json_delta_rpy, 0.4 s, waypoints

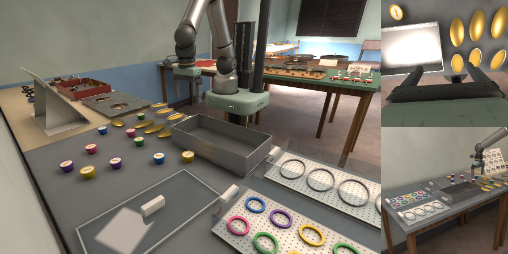R 490 134 161, 0 0 -100, 0 -100 0, 110. Base. Camera 1038 700 405, -63 -64 -43, -70 71 -4

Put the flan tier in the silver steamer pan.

{"arm": {"position": {"x": -6.7, "y": 35.4, "z": 0.0}, "rotation": {"roll": 0.3, "pitch": -1.4, "yaw": 7.0}, "grip": 0.62}}
